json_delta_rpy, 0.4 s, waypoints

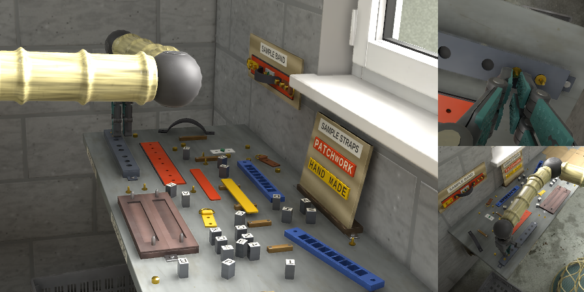R 625 207 37, 0 0 -100, 14 99 0, 9. Camera 88 -1552 612, 41 86 -32, 91 -42 4

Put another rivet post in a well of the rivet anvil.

{"arm": {"position": {"x": 0.3, "y": -0.3, "z": 3.9}, "rotation": {"roll": -0.5, "pitch": 0.2, "yaw": 0.5}, "grip": 0.17}}
